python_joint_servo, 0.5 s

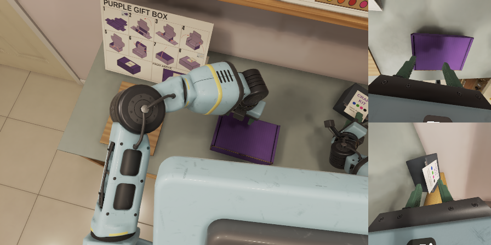R joints 104 40 -124 83 4 -59 32, 685 -376 93, 85 -36 -38, 35 -14 93, 40. L joints 129 12 -121 79 117 -65 46, 542 48 183, -1 -7 -100, -19 -98 7, 67. Torso joints 453. Base. Camera 214 151 977, 31 8 -95, 27 -96 0
right.servo_j([1.820, 0.701, -2.159, 1.444, 0.078, -1.034, 0.556])
right.gripper.move(0.040)
left.servo_j([2.244, 0.203, -2.114, 1.385, 2.035, -1.129, 0.808])
left.gripper.move(0.067)
torso.move(0.453)
base.move(0.000, 0.000, 0.000)

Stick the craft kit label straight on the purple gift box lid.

right.servo_j([1.783, 0.643, -2.169, 1.286, 0.038, -0.953, 0.611])
left.servo_j([2.245, 0.204, -2.113, 1.386, 2.034, -1.129, 0.810])
left.gripper.move(0.000)
